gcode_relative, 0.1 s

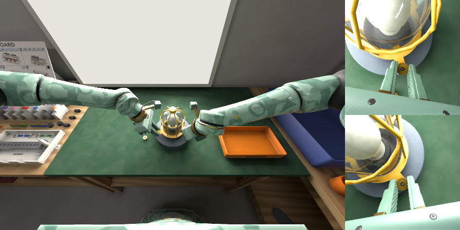R 450 -71 71, 39 22 -90, 50 -87 0, 19. L 458 72 71, 0 -43 -90, -100 0 0, 19. Base. Head 0 49. Camera 161 0 526, 66 0 -75, 0 -100 0

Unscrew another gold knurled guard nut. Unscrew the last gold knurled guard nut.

T1 G91 G1 X0.6 Y-0.5 Z0.0 A0.0 B0.1 C8.3 S0.0
T2 G91 G1 X-0.4 Y-0.2 Z0.0 A0.1 B-0.1 C8.3 S0.0
